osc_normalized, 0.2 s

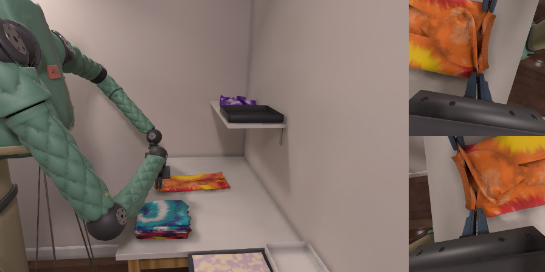R 480 336 818, 1 38 -92, 100 2 1, 4. L 470 497 819, 1 -38 -93, -100 -1 0, 5. Base. Camera 442 -1033 1472, 19 94 -27, 98 -19 2

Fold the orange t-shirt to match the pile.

[-0.144, -0.002, 0.029, 0.000, 0.000, 0.000, 0.89, -0.143, -0.005, 0.034, 0.000, 0.000, 0.000, 0.88, 0.000, 0.000, 0.000]
